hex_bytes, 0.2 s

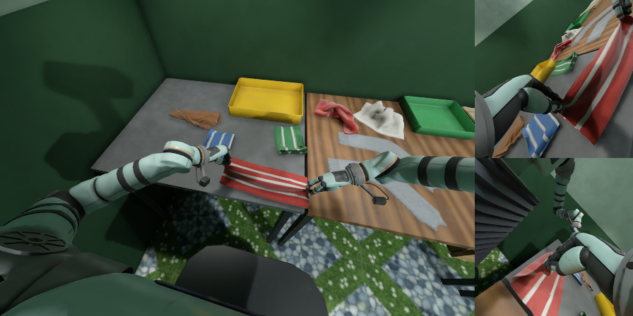R 222 514 232, -47 88 -2, -88 -47 -3, 0, tips 10 36 104, 17 33 102, 2 42 107. L -52 500 338, 20 97 12, -66 23 -72, 0, tips 14 -37 105, 19 -46 107, 3 -36 102. Base. Head 14 49. Camera 1382, -2 81 58, 100 3 0

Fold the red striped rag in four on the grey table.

74579F84280182F77FFFF80080080080080080080080080079A7638A97437E77B0FFF800800800800800800800800800800800800800800
